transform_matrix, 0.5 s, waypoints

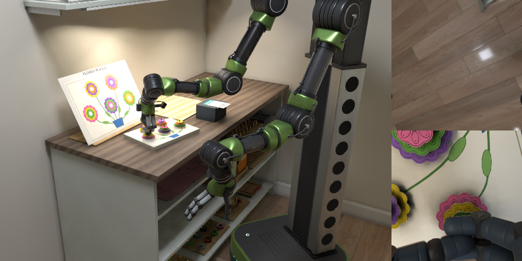R 620 -228 846, 2 1 -100, -13 99 0, 0, tips 0 4 118, 12 -2 123, -12 -1 123. L 564 327 765, 32 -11 -94, -95 -7 -31, 126, tips 0 75 145, 12 -74 147, -12 -74 147. Base. Camera 1011 1373 1538, -33 -86 -39, -94 35 1
right matrix: -0.991 -0.134 0.018 0.620 -0.134 0.991 0.007 -0.228 -0.019 0.004 -1.000 0.846; gripper: 0.000; thumb: 0.000 0.004 0.118; index: 0.012 -0.002 0.123; middle: -0.012 -0.001 0.123
left matrix: 0.034 -0.946 0.322 0.564 -0.991 -0.074 -0.112 0.327 0.130 -0.315 -0.940 0.765; gripper: 0.126; thumb: 0.000 0.075 0.145; index: 0.012 -0.074 0.147; middle: -0.012 -0.074 0.147
base: 0.000 0.000 0.000

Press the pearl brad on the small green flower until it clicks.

right matrix: -0.991 -0.133 0.001 0.620 -0.133 0.991 -0.001 -0.226 -0.001 -0.001 -1.000 0.864; thumb: 0.000 0.000 0.125; index: 0.012 0.000 0.128; middle: -0.012 0.000 0.128
left matrix: 0.035 -0.947 0.320 0.566 -0.991 -0.073 -0.110 0.326 0.128 -0.314 -0.941 0.765
